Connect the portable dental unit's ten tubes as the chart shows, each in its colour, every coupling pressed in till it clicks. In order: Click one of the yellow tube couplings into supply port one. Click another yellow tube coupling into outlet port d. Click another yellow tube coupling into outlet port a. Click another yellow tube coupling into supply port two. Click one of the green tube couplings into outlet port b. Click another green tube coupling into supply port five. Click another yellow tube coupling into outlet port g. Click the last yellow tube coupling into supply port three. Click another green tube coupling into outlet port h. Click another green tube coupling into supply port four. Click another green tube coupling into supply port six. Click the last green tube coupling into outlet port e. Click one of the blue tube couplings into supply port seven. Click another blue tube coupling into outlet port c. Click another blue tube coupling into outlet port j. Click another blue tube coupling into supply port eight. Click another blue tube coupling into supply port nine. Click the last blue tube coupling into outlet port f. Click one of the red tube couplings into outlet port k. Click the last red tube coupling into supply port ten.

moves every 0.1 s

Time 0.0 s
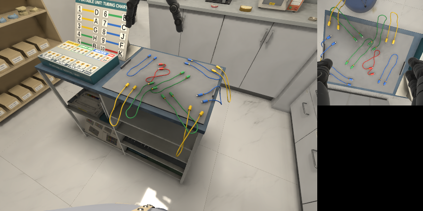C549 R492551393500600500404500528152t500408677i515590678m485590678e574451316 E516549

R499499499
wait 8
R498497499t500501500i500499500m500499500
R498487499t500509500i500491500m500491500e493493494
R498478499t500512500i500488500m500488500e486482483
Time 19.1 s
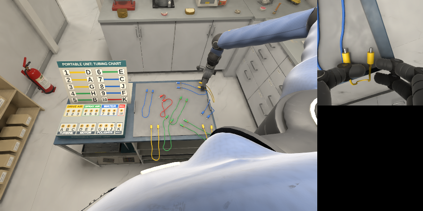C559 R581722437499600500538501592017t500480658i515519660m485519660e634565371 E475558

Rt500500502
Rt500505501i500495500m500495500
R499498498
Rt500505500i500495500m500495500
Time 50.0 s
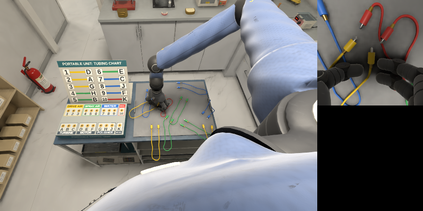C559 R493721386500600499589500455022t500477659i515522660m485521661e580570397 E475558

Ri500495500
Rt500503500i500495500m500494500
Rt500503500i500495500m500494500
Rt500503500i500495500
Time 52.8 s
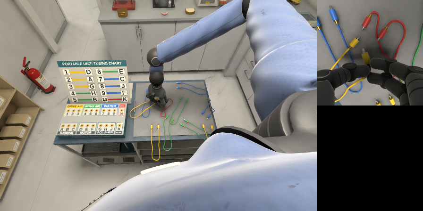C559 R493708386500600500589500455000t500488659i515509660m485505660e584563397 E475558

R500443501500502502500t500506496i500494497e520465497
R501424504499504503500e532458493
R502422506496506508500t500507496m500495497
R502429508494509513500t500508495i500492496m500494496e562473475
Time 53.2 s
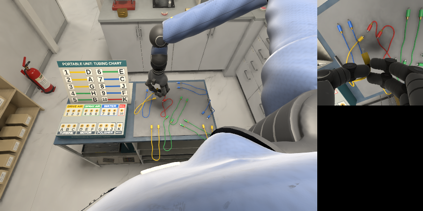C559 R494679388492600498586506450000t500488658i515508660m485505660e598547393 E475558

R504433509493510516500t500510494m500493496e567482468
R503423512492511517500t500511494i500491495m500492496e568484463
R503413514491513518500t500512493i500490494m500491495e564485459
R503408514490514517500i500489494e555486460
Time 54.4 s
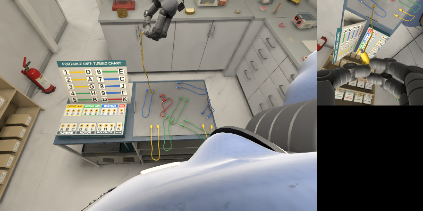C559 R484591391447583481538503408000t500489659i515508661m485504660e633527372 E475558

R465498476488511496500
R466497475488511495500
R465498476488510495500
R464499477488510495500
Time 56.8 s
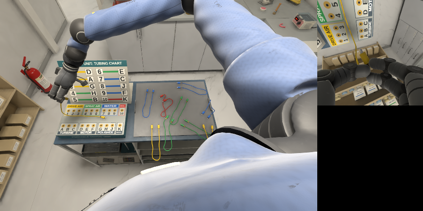C559 R372655356442575468499460408000t500489659i515507660m485504660e526563400 E475558

R433559518506504510500e454553483
R448558523506504510500e469552483
R466557524506505510500i500490494e484550484
R483550519504504508500e492541487
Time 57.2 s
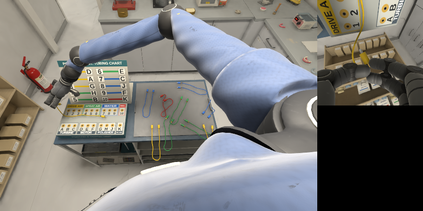C559 R349680365432569476499466406000t500489659i515507660m485504660e511584393 E475558

R494541511m500490494
R498532505
R500524502
R500513500t500511493i500491495m500491495
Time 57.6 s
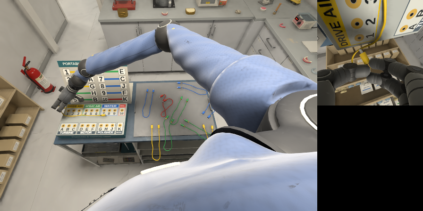C559 R346695368429567477499467406000t500489659i515507660m485504660e508594389 E475558

Rt500508496i500494497m500494497
R500499499t500506496i500495497m500495497
hold
R500499499501500500500m500495497
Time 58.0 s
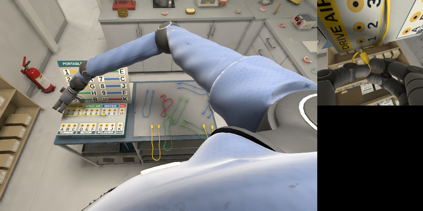C559 R346697368429567478499468405000t500489659i515507661m485504660e508594389 E475558

hold
hold
hold
R501503496
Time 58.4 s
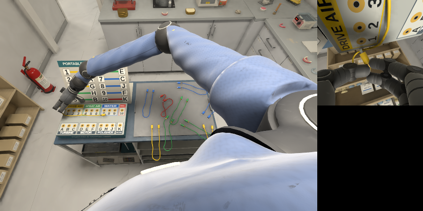C559 R346697368429567478499468405000t500489659i515507661m485504660e509595389 E475558

R502507494
R501508495
R500506498
R500505499
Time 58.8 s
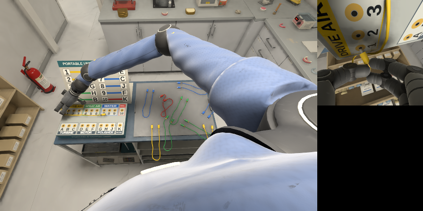C559 R347700367429567478499468405000t500489659i515507661m485504660e508597388 E475558

R500504499
R500503499t500507496i500494497
R502502499t500508495i500493496m500494496
R504501501t500510494i500492496m500493496
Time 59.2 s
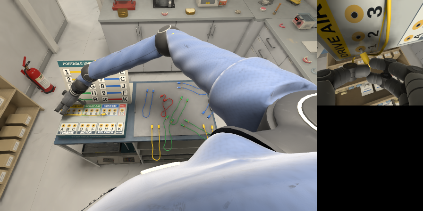C559 R347701367429567478499468405000t500489659i515507661m485504660e508597388 E475558

R506500502t500511493i500491495m500492495
R508500503t500512493i500490494m500491495
R509500504t500513492i500489493m500490494
R510500505
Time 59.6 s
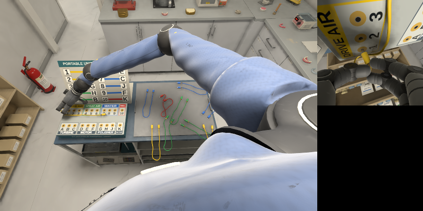C559 R349700369429566478499468405000t500490659i515509662m485505660e511597389 E475558

R509501504i500488493m500489494
R506503503
Re499499500
hold
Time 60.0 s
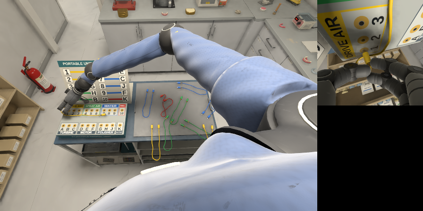C559 R350700369428566478499468405000t500490659i515509662m485505660e512596390 E475558

hold
R504505502
R505506503
R504508503
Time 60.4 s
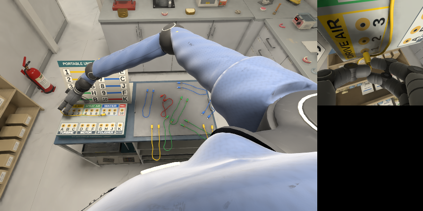C559 R351700370428566478499468405000t500490659i515510662m485505660e513596390 E475558

R503510502
R502510501
R503511501
hold
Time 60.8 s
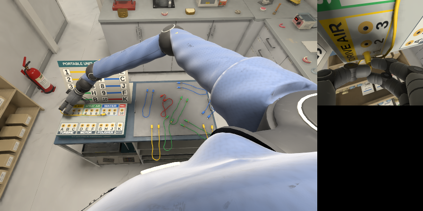C559 R351702370428566478499468405000t500490659i515510662m485505660e512597389 E475558

R503507500
hold
hold
R503504500t500510493i500488493m500491495
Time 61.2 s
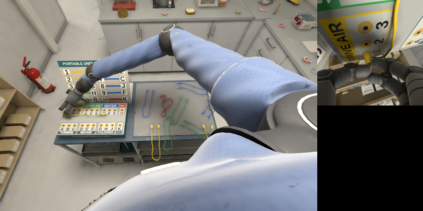C559 R351702370428566478499468405000t500490659i515510662m485505660e512598390 E475558

R503501500t500500496i500498495m500502497
R503499500t500490499i500509497m500514499
R503498500t500486501i500512498m500518500
R504496500t500485502i500513500m500518501
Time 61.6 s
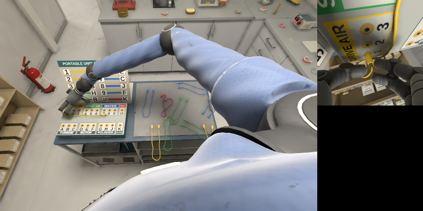C559 R352701370429567478499468405016t500480659i515518659m485517660e513597389 E475558

R503494499t500493500i500507501m500509501
R504492500m500503500
R505489500t500501499
R507486501
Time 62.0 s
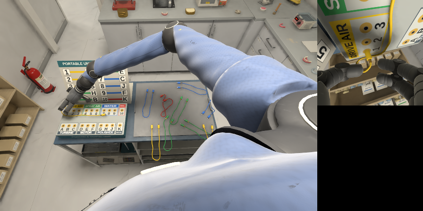C559 R354698371429567478499468405025t500476658i515523660m485523660e516595391 E475558

R508484502e509488506
R508485501
R506488500
R503493500
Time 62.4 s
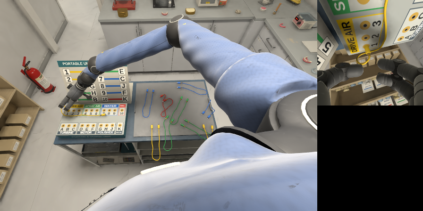C559 R357692372429567479499468405025t500476658i515523660m485523660e519590393 E475558

R500497499
hold
hold
R508495494501500499500
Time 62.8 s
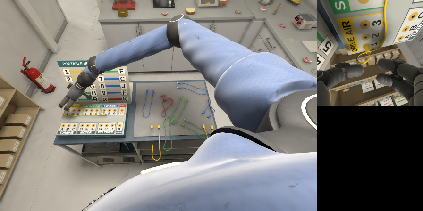C559 R358692372429567478499468405025t500476658i515523660m485523660e520590393 E475558

R518491489503499496500
R526490487507496489500
R531493486510494482500
R534496485512492478500e471450504
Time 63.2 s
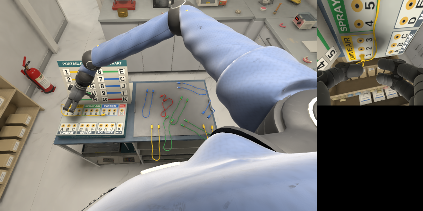C559 R370689366444581483500480402025t500476658i515523660m485523660e519579396 E475558

R537500485512491476500e463448500
R538502487512490474500e454453494
R539505488511490474500
R536508489510490475500
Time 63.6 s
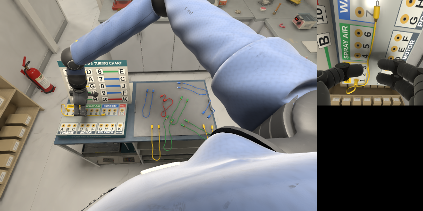C559 R389692362477597493510495401025t500476658i515523660m485523660e504560395 E475558

R532512490509491476500
R521514493506493482500
R511516495504496488500
R505510498
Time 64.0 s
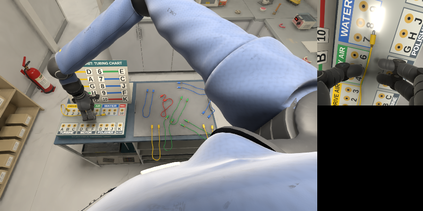C559 R398698360498600500519500402025t500476658i515523660m485523660e489556389 E475558

hold
R501499499
hold
hold
